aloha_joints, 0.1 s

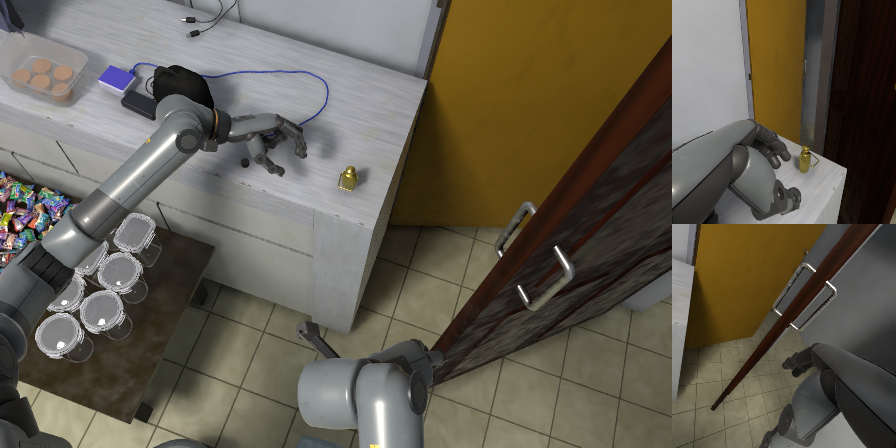R joints 87 45 -60 94 -118 87 -116, 574 12 1043, 0 0 -100, 100 0 0, 96, tips 17 -13 122, 29 106 124, 6 107 125, -13 40 67. L joints 7 43 22 93 71 -59 12, 610 476 912, 35 -56 -75, -93 -29 -22, 36, tips 17 -22 123, 26 -75 124, 6 -75 124, -13 -40 66. Torso joints 598. Camera 393 -96 1904, 22 37 -90, 90 -43 4
[0.123, 0.742, 0.376, 1.628, 1.243, -1.030, 0.206, 0.38, 0.017, -0.022, 0.123, 0.026, -0.075, 0.124, 0.006, -0.075, 0.124, -0.013, -0.040, 0.066, 1.510, 0.790, -1.045, 1.639, -2.054, 1.522, -2.022, 1.00, 0.017, -0.013, 0.122, 0.029, 0.106, 0.124, 0.006, 0.107, 0.125, -0.013, 0.040, 0.067, 0.598]

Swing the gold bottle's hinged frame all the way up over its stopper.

[0.268, 0.664, 0.333, 1.404, 1.276, -0.910, 0.126, 0.50, 0.017, -0.015, 0.124, 0.026, -0.079, 0.125, 0.006, -0.079, 0.125, -0.013, -0.040, 0.067, 1.510, 0.790, -1.044, 1.639, -2.054, 1.522, -2.022, 1.00, 0.017, -0.013, 0.122, 0.029, 0.106, 0.124, 0.006, 0.107, 0.125, -0.013, 0.040, 0.067, 0.598]
